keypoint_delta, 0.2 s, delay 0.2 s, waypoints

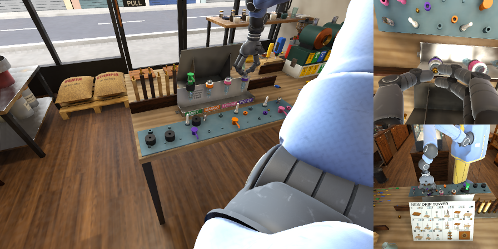R 325 410 895, -1 100 0, -94 -1 -33, 4, tips 0 -16 158, 15 13 161, -15 9 159. Base. Camera 1374, 0 66 75, 100 0 0

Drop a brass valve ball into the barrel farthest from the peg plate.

R512485497517501505482501493t500491500i500510500m500513501 B500500500
